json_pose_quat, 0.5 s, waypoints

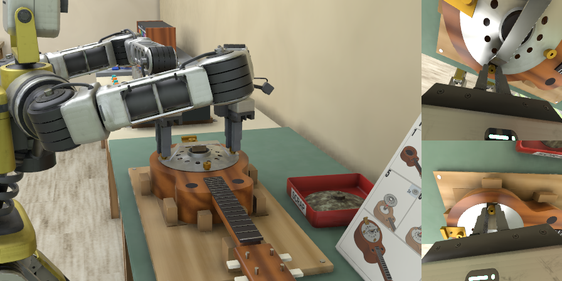R 474 -119 98, 0 0 -100, -2 -100 0, 17. L 313 -72 97, 0 0 -100, -2 -100 0, 17. Base. Camera -146 -1092 485, 47 82 -31, 87 -50 0
{"right": {"position": [0.474, -0.119, 0.098], "rotation": [0.000, -1.000, 0.010, -0.002], "gripper": 0.017}, "left": {"position": [0.313, -0.072, 0.097], "rotation": [0.001, -1.000, 0.009, 0.000], "gripper": 0.017}, "base": [0.000, 0.000, 0.000]}

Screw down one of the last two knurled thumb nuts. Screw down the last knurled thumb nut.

{"right": {"position": [0.474, -0.119, 0.097], "rotation": [-0.001, -0.935, 0.354, -0.002], "gripper": 0.000}, "left": {"rotation": [-0.002, -0.936, 0.352, 0.000], "gripper": 0.000}}
